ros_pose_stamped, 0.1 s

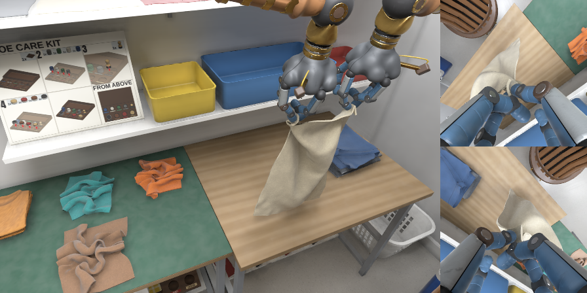R 432 -92 506, 13 0 -99, 1 100 0, 2, tips 0 -7 176, -21 0 142, -1 14 177, -72 0 179. L 434 94 505, 13 0 -99, 1 100 0, 1, tips 0 7 176, -21 0 142, 0 -14 177, -72 0 179. Base. Camera -87 507 920, 72 -27 -64, -35 -94 1
right_pose: {position: {x: 0.4323, y: -0.0924, z: 0.5061}, orientation: {x: 0.004, y: 0.998, z: -0.002, w: 0.064}}
right_gripper: {position: 0.0020}
right_thumb: {thumb_x: 0.0000, thumb_y: -0.0073, thumb_z: 0.1764}
right_index: {index_x: -0.0208, index_y: 0.0000, index_z: 0.1416}
right_middle: {middle_x: -0.0008, middle_y: 0.0143, middle_z: 0.1773}
right_ring: {ring_x: -0.0719, ring_y: 0.0000, ring_z: 0.1789}
left_pose: {position: {x: 0.4344, y: 0.0938, z: 0.5050}, orientation: {x: 0.004, y: 0.998, z: 0.001, w: 0.063}}
left_gripper: {position: 0.0014}
left_thumb: {thumb_x: 0.0000, thumb_y: 0.0070, thumb_z: 0.1765}
left_index: {index_x: -0.0206, index_y: -0.0001, index_z: 0.1420}
left_middle: {middle_x: -0.0002, middle_y: -0.0140, middle_z: 0.1770}
left_ring: {ring_x: -0.0720, ring_y: 0.0001, ring_z: 0.1787}
base: {forward: 0.0000, left: 0.0000, turn_left: 0.000}

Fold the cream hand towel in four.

right_pose: {position: {x: 0.4254, y: -0.0923, z: 0.5135}, orientation: {x: 0.004, y: 0.998, z: 0.000, w: 0.059}}
right_gripper: {position: 0.0000}
right_thumb: {thumb_x: 0.0000, thumb_y: 0.0048, thumb_z: 0.1683}
right_index: {index_x: -0.0203, index_y: 0.0000, index_z: 0.1423}
right_middle: {middle_x: -0.0003, middle_y: 0.0003, middle_z: 0.1699}
right_ring: {ring_x: -0.0718, ring_y: 0.0000, ring_z: 0.1786}
left_pose: {position: {x: 0.4268, y: 0.0938, z: 0.5125}, orientation: {x: 0.004, y: 0.999, z: 0.001, w: 0.054}}
left_gripper: {position: 0.0000}
left_thumb: {thumb_x: 0.0000, thumb_y: -0.0052, thumb_z: 0.1688}
left_index: {index_x: -0.0206, index_y: 0.0000, index_z: 0.1421}
left_middle: {middle_x: 0.0004, middle_y: -0.0016, middle_z: 0.1703}
left_ring: {ring_x: -0.0715, ring_y: 0.0001, ring_z: 0.1788}
base: {forward: 0.0000, left: 0.0001, turn_left: 0.000}
